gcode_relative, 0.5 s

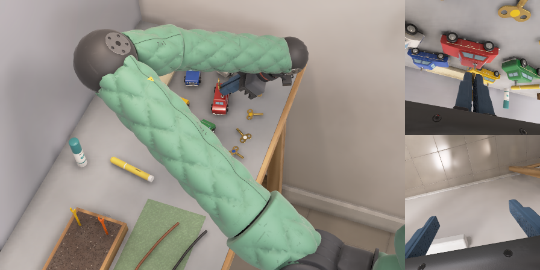R 636 84 1049, 0 0 -100, 0 100 0, 110. L 556 591 891, -16 73 -66, -98 -21 0, 5. Camera -411 193 2146, 52 26 -81, 36 -93 -7

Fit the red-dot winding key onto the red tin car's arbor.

T1 G91 G1 X0.4 Y-0.1 Z-0.3
T2 G91 G1 X0.3 Y0.6 Z-7.3 A4.5 B1.0 C0.1 S0.0
